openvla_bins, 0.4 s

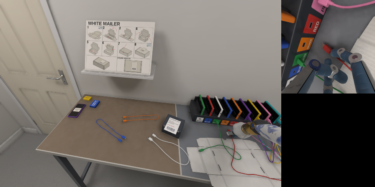R 594 247 818, 14 36 92, -20 92 -33, 24, tips 0 29 102, 14 8 146, -14 8 147. Base. Camera 721, 0 -80 -60

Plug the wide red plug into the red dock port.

125 132 104 143 120 119 43 128 128 128 128 128 128 128 128 128 128 128 128
